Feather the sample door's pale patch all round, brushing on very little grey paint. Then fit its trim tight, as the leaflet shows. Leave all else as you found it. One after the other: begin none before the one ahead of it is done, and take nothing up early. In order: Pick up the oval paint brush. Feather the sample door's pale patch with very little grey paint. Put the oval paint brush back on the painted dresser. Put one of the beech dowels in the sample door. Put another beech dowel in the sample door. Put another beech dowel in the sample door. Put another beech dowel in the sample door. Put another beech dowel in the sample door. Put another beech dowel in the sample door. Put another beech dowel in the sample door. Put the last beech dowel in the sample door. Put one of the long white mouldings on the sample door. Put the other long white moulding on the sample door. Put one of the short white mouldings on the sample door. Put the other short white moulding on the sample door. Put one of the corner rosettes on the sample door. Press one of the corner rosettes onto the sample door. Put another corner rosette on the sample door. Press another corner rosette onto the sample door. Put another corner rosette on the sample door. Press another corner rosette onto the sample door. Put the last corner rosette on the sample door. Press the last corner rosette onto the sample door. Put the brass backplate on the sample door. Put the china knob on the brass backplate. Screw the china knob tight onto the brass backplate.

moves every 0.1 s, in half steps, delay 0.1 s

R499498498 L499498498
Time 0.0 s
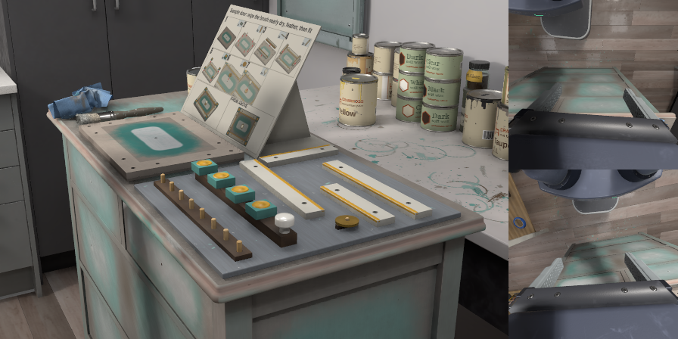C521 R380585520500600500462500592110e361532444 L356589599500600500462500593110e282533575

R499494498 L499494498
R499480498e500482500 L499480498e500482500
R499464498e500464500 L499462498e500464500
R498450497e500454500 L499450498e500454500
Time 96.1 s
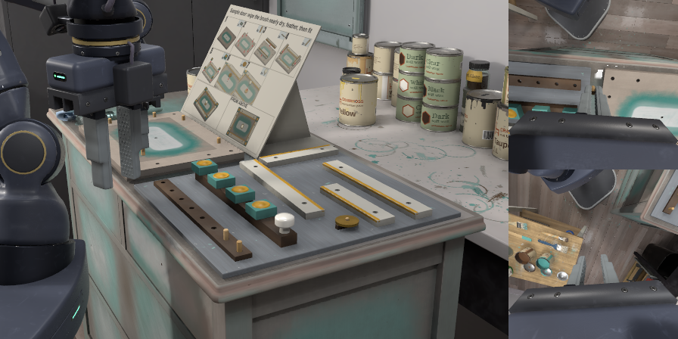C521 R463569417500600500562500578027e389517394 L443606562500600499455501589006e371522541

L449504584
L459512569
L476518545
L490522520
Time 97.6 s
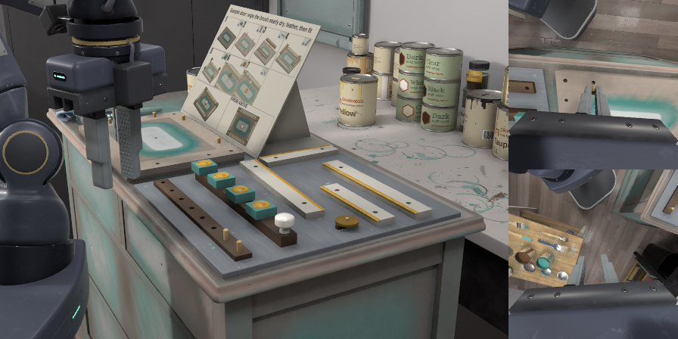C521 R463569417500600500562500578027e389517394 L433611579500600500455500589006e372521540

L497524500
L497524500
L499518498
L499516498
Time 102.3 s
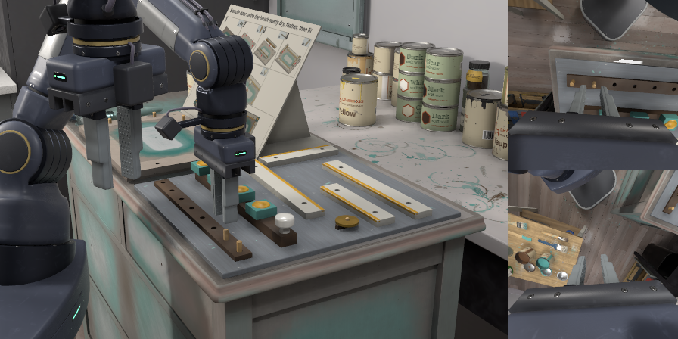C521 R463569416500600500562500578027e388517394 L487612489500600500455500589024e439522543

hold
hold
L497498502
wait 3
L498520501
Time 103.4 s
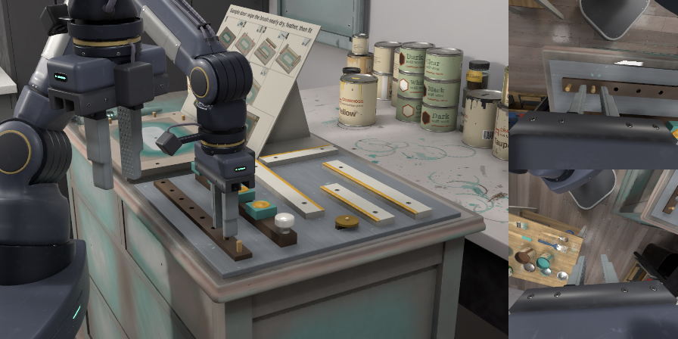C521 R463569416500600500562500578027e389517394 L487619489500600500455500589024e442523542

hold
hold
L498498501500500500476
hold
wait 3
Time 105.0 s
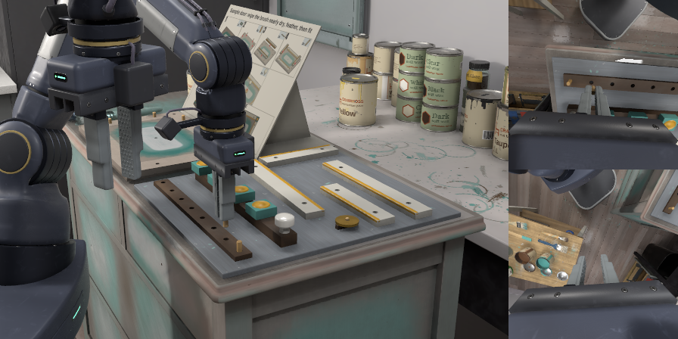C521 R463569416500600500562500578027e388517394 L486609492500600500455500589006e435521545

L486478594
L486492611
L486498611
L485500609
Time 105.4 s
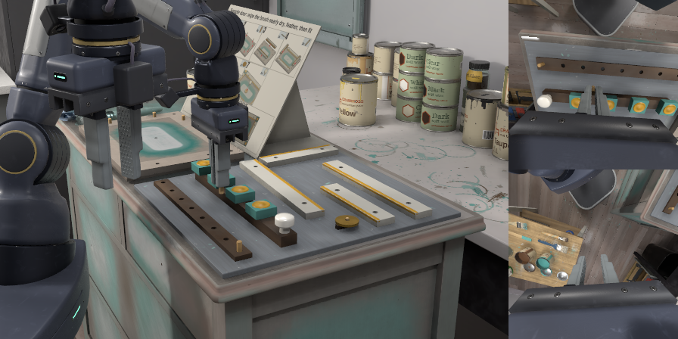C521 R463569417500600500562500578027e389517394 L484606514500600499455501589006e420519551

L485500612
L485498612
L484498611
L485498609
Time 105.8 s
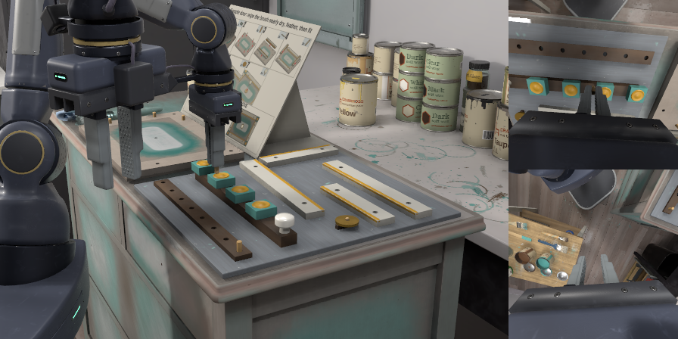C521 R463569417500600500562500578027e389517394 L481606537500600499455501589006e409517551

L485498609
L486498614
L486500614
L485500612
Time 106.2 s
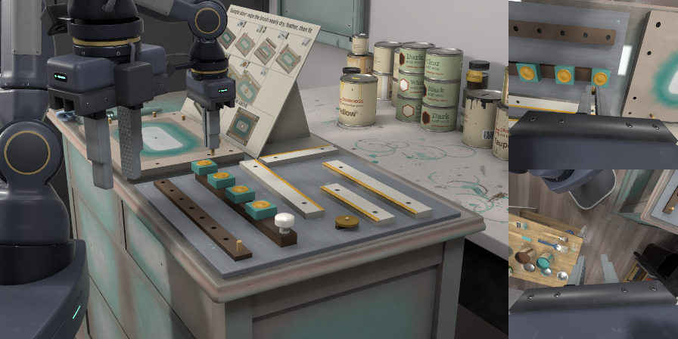C521 R463569417500600500562500578027e389517394 L478606561500600499455501589006e406517550

L485500609
L486504597
L489510577
L494518546
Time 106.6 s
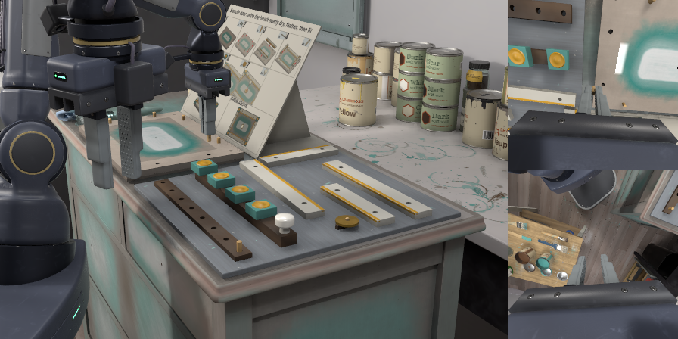C521 R463569417500600500562500578027e389517394 L475607581500600499455501589006e410518551

L495522521
L496516505
hold
hold
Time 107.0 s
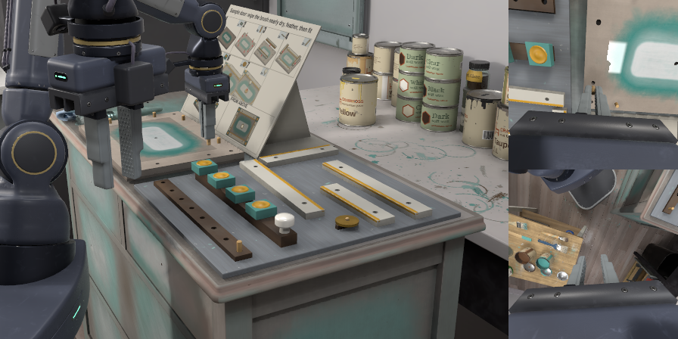C521 R463569417500600500562500578027e389517394 L475611584500600500455500589006e412518552

L499498498
hold
hold
L499498498
L498498497
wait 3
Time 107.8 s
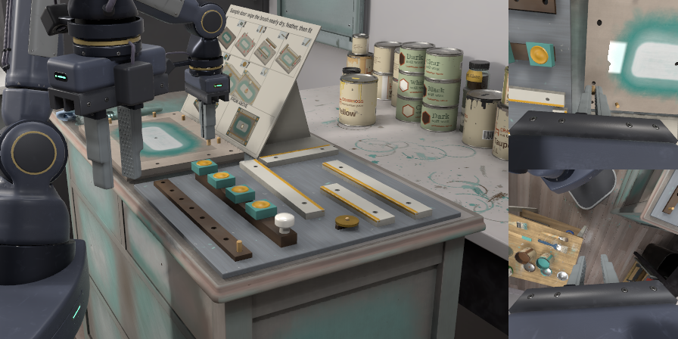C521 R463569417500600500562500578027e389517394 L475611584500600500455500589006e412518552

L497512500
L496524501
L497526502
L498518501
L497514500
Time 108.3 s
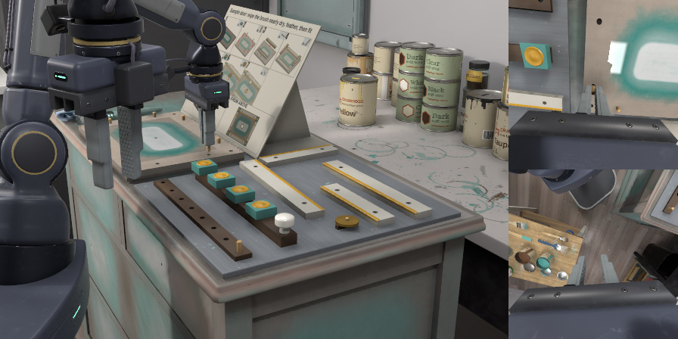C521 R463569417500600500562500578027e389517394 L475615584500600500455500589006e414519553

L497514500
L497514500
L499514498
L499508498
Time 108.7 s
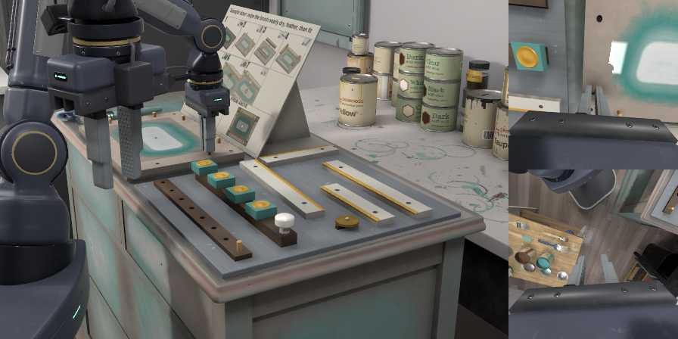C521 R463569417500600500562500578027e389517394 L475618584500600500455500589006e415519554

hold
hold
L497500500500500500514
hold
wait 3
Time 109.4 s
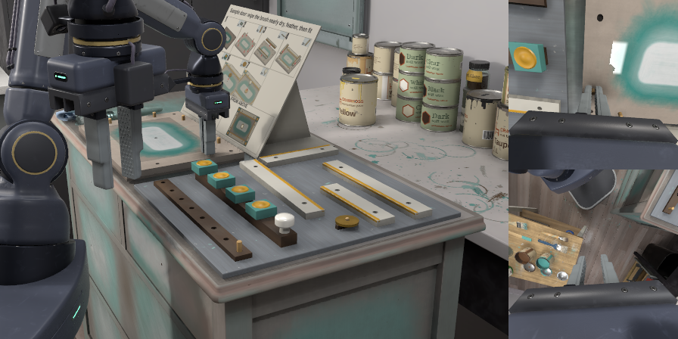C521 R463569417500600500562500578027e389517394 L475619584500600500455500589012e415519554

hold
L499488498
L499468498
L500452483
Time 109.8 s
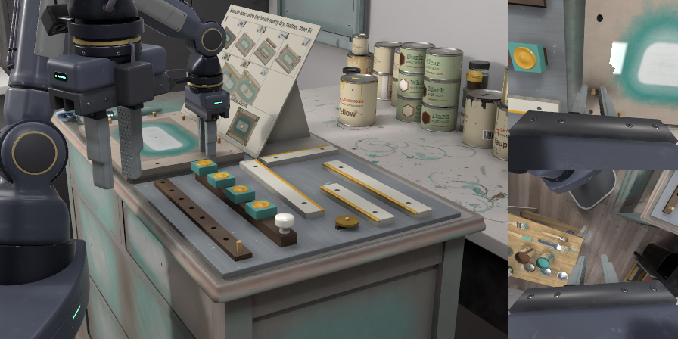C521 R463569417500600500562500578027e389517394 L475618584500600500455500589020e414519553

L504448455
L509462427
L512480410
L513494399500500500504
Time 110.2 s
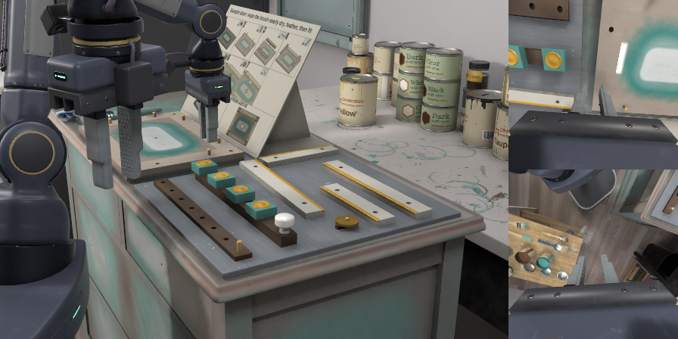C521 R463569417500600500562500578027e389517394 L477609573500600500455500589020e408517551

L514500396
L514500396
L514498393
L514498396
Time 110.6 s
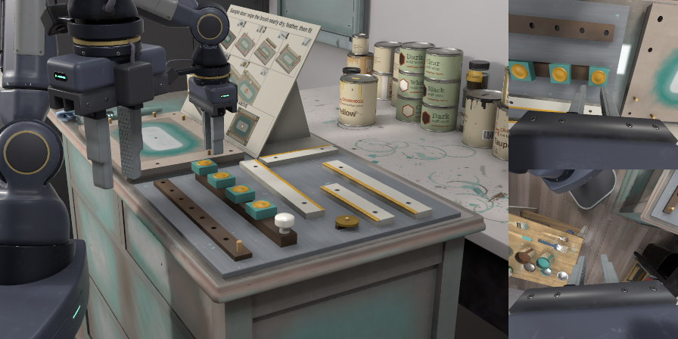C521 R463569417500600500562500578027e389517394 L480609551500600501455499589024e409517551

L514500396
L513500399
L513498399
L514498396
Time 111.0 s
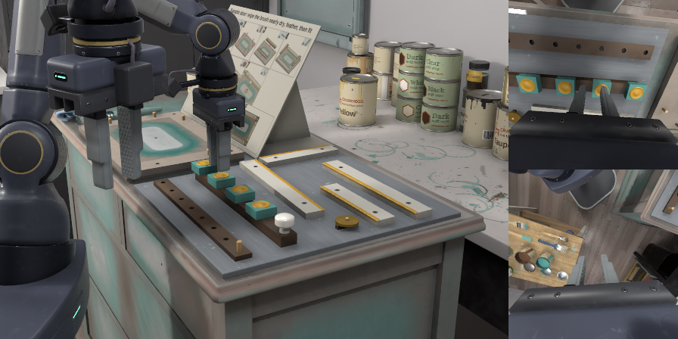C521 R463569417500600500562500578027e389517394 L484609529500600501455499589024e417518551

L514500396
L515500398
L514498396e566512482
L514498396
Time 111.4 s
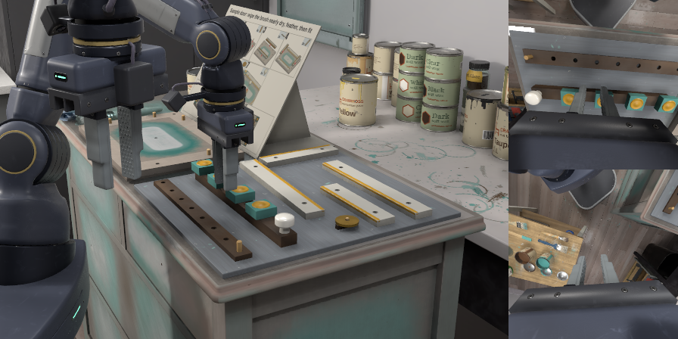C521 R463569417500600500562500578027e389517394 L487609507500600501455499589024e430520548

L513498399
L513500405
L511504416
L508510435
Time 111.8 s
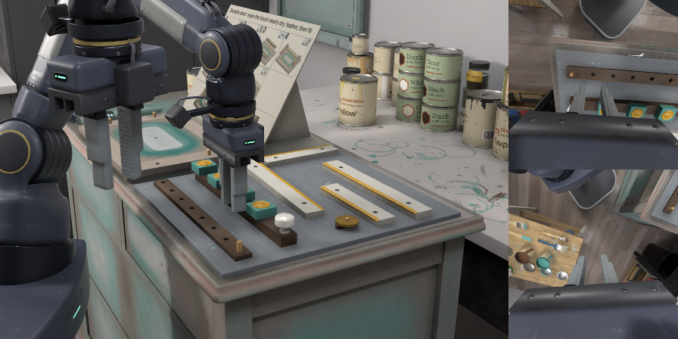C521 R463569416500600500562500578027e388517394 L491609486500600501455499589024e443523540

L504516460
L502516482
hold
hold
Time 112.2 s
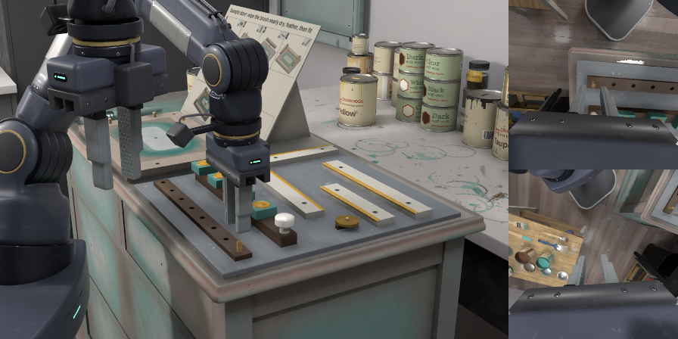C521 R463569416500600500562500578027e388517394 L492612479500600501455499589024e447525536

hold
hold
hold
L497500502
hold
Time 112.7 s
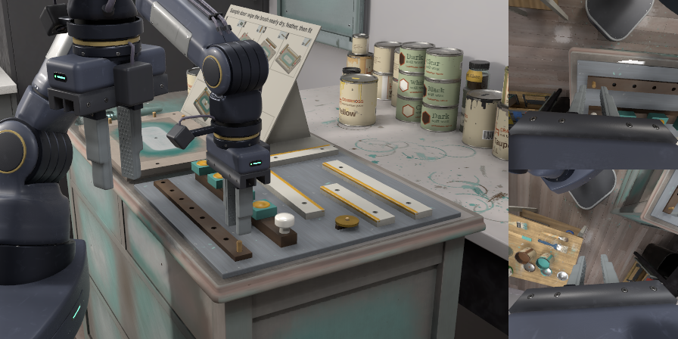C521 R463569416500600500562500578027e388517394 L492612479500600500455500589024e447525536

hold
L498498501
hold
L498502501
L498518501
L500534503
L498534501
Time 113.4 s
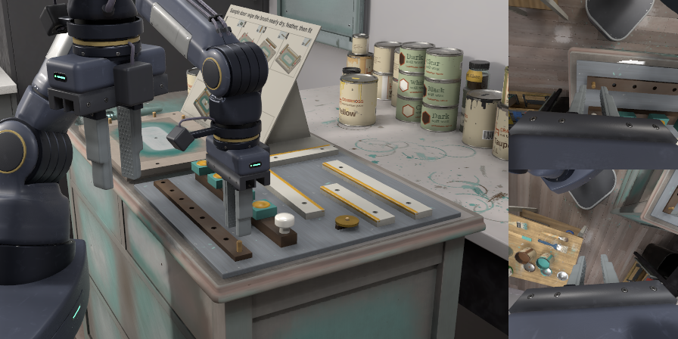C521 R463569416500600500562500578027e388517394 L492615479500600500455500589024e448525536

L497522502
hold
L498502501
hold
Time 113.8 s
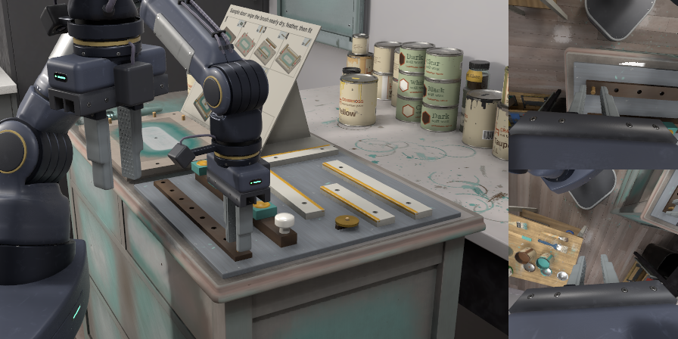C521 R463569416500600500562500578027e388517394 L492619479500600500455500589024e449526536

L498500501499500498476
hold
hold
L497498500
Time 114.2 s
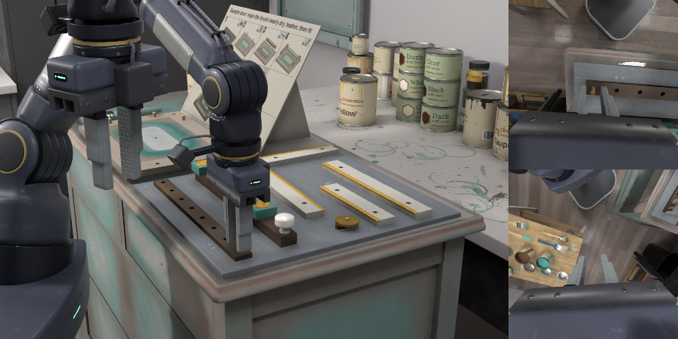C521 R463569416500600500562500578027e388517394 L492619479501600500455500589022e449526536

hold
hold
L498490501
L498476501
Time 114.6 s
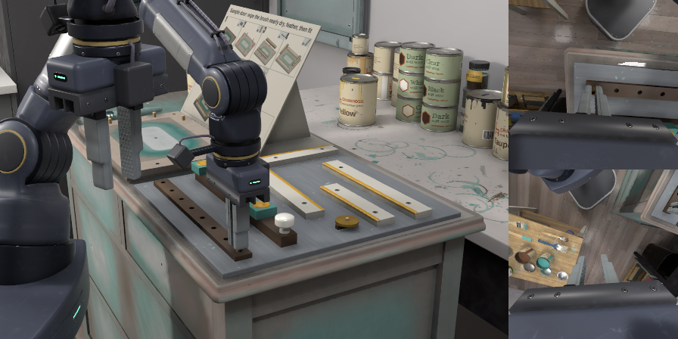C521 R463569416500600500562500578027e388517394 L492619479500600500455500589006e449526536

L495458506
L492440516
L481444538
L469464569
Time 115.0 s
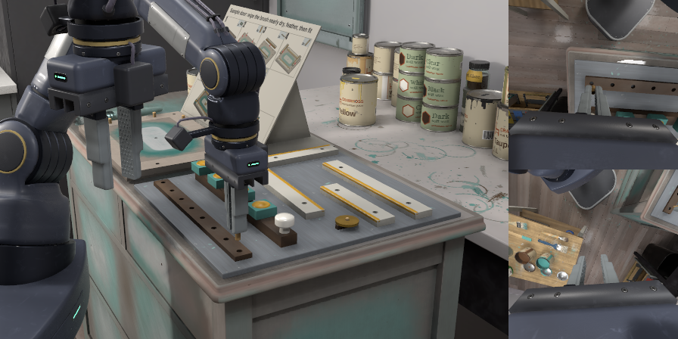C521 R463569416500600500562500578027e388517394 L491609481501600500455501589006e442522539

L458486592
L455494602501500502500
L455498599
L456498596
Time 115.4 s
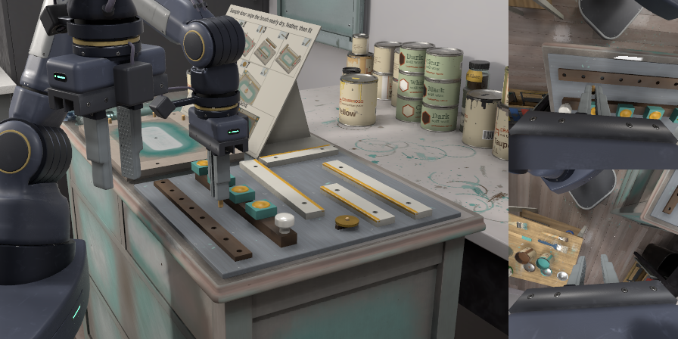C521 R463569417500600500562500578027e388517394 L482606500501600500455501589006e424519549

L455498599
L456500596
L455500599
L456498596
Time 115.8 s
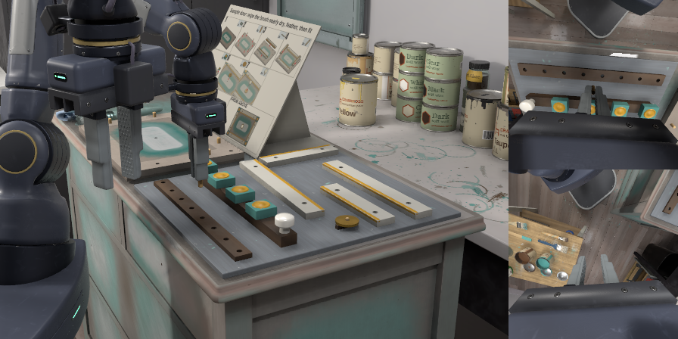C521 R463569417500600500562500578027e389517394 L473606521500600500455501589006e405517551

L454498597
L454500600
L456500596
L457498598
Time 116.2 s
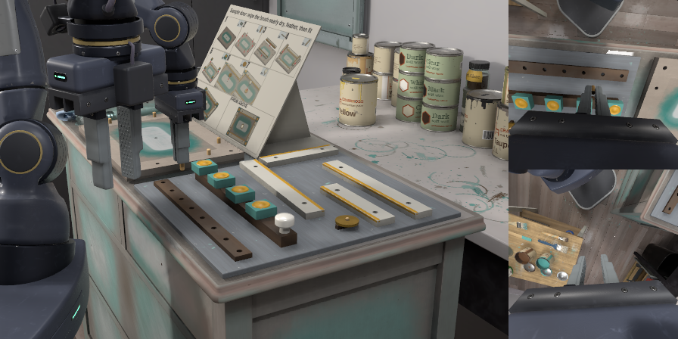C521 R463569417500600500562500578027e389517394 L464606541500600499455501589006e390518549

L457498598
L455498599
L458502592
L464508580e498496484
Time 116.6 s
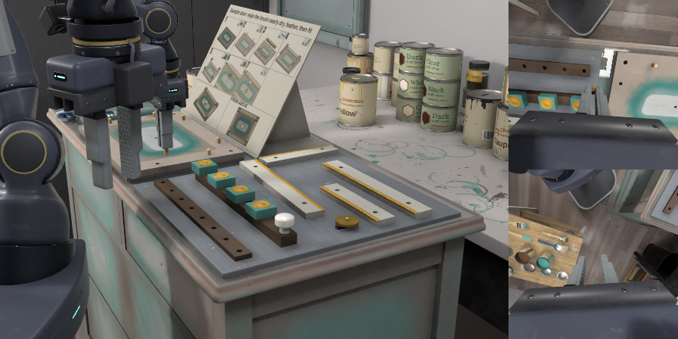C521 R463569417500600500562500578027e389517394 L455606562500600499455501589006e384518545

L477514554
L488522528
L495520511
L497510502
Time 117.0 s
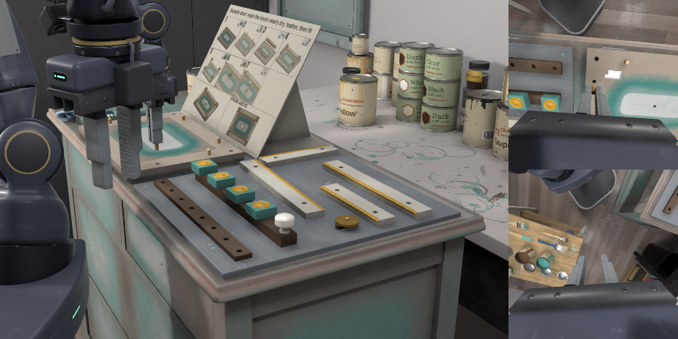C521 R463569417500600500562500578027e389517394 L450610571500600500455500589006e386517544

hold
hold
hold
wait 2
L502500499
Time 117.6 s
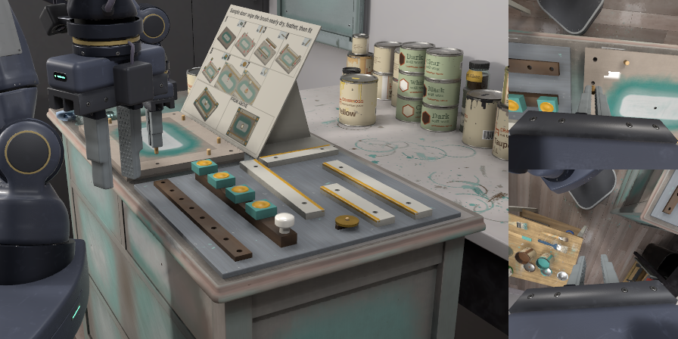C521 R463569417500600500562500578027e389517394 L450611571500600500455500589006e386517544

hold
hold
hold
L497512500
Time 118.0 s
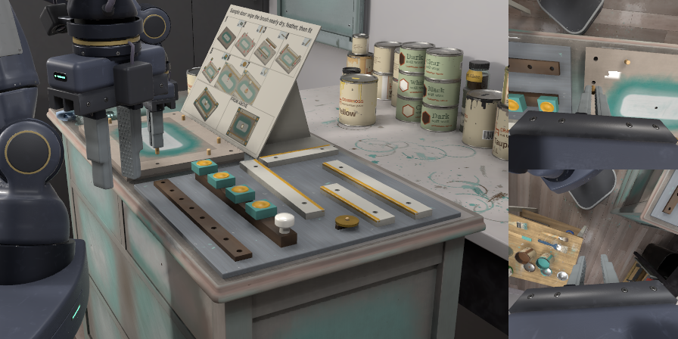C521 R463569417500600500562500578027e389517394 L451611571500600500455500589006e386517544

L496524501
L497526502
L498518501
L499514498
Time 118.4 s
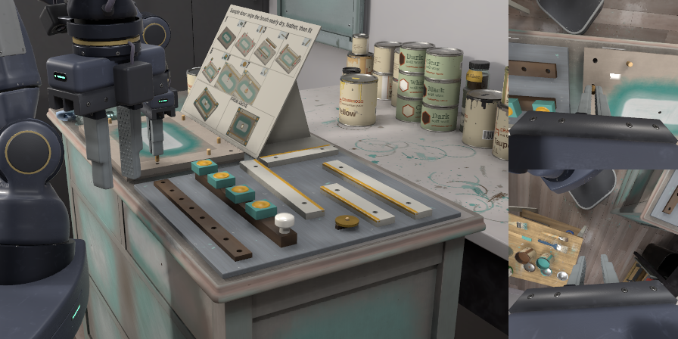C521 R463569417500600500562500578027e389517394 L451616572500600500455500589006e389517545

L499514498
L498516501
L498514501
L499508498
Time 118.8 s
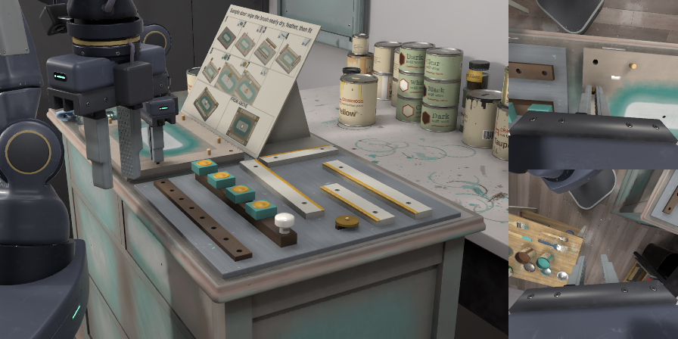C521 R463569417500600500562500578027e389517394 L451619572500600500455500589006e391517545

hold
hold
L497502500500500500515
L497502500500500500514
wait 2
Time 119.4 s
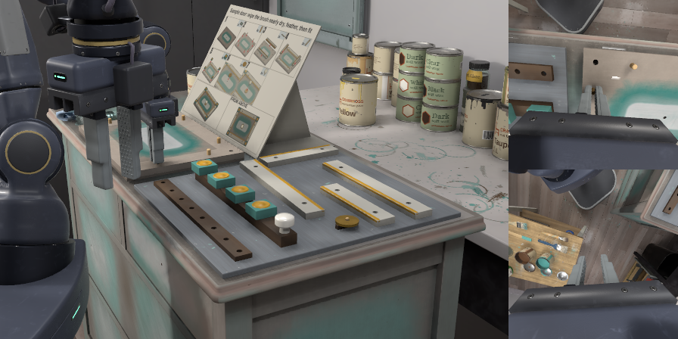C521 R463569417500600500562500578027e389517394 L450619571501600500455500589011e391517545

hold
hold
L499488498
L500470500
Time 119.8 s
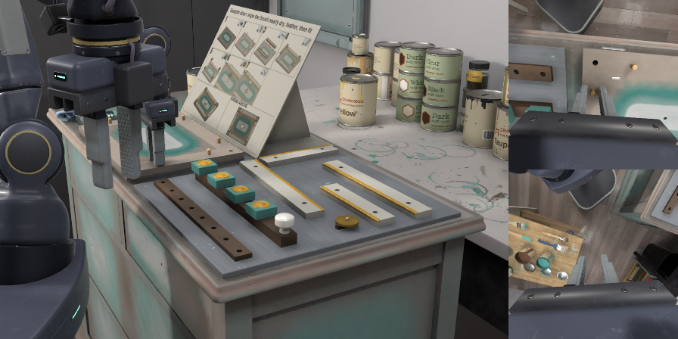C521 R463569417500600500562500578027e389517394 L450619571500600500455500589020e390517545

L514456495500494500500
L535448487500484500500
L558460478500474500500
L578482471500466500500
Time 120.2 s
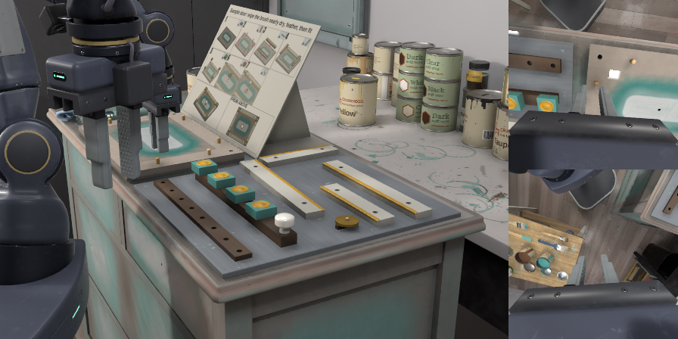C521 R463569417500600500562500578027e389517394 L455610570500600500448500586020e390517546

L590494467500462500532
L591500466500462500500
L591500466499460498500
L589498466499460498500
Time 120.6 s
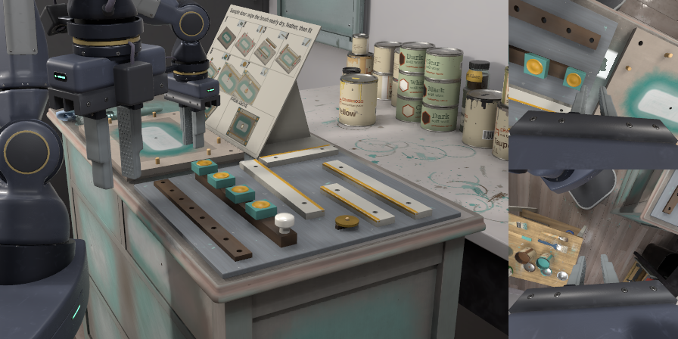C521 R463569417500600500562500578027e389517394 L474609563499600500427499568020e407517551

L587498467499462498500
L590498467499462498500
L590500467500462500500
L589500466502462499500
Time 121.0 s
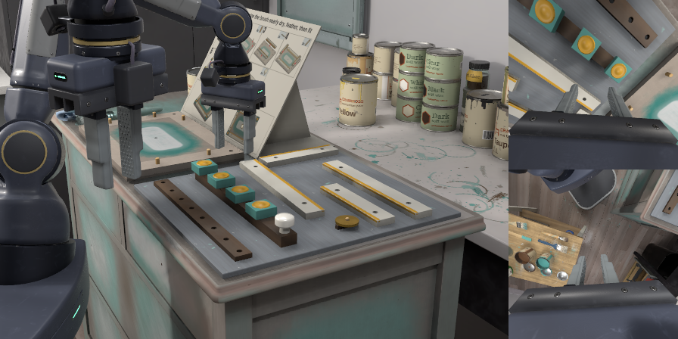C521 R463569417500600500562500578027e389517394 L493609556499600500411500545052e424520553

L589498466500462497500
L590498467500460497500
L588498468499462498500
L589500466500462500500
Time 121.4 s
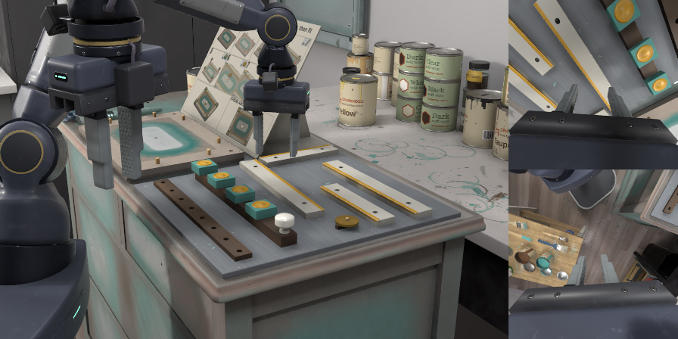C521 R463569417500600500562500578027e388517394 L513609549500600500402500518052e441526550

L587500467502462499500
L587498467500462497500
L590498467500460497500
L588498468500462500500
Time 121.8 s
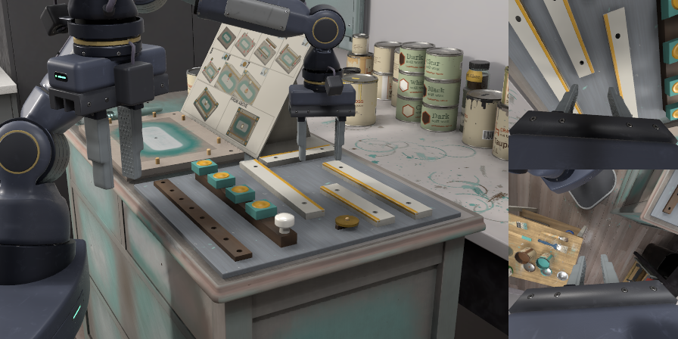C521 R463569417500600500562500578027e388517394 L532609543500600500401500490052e458534544

L584500469500462500500
L575500471500462497500
L560502477500466497500
L539504486500476497500
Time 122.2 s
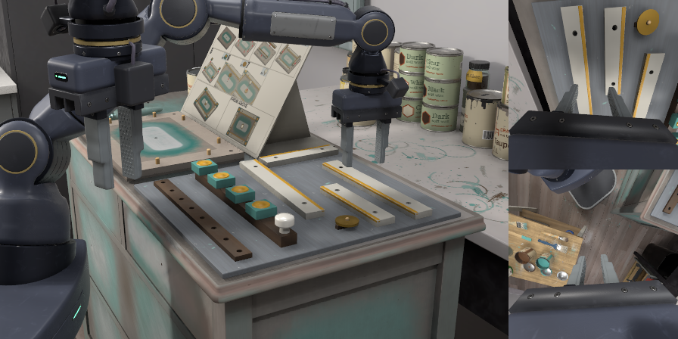C521 R463569417500600500562500578027e388517394 L549609536500600500407500463052e472548536

L520506493499488498500
L505502496500496500500
hold
hold
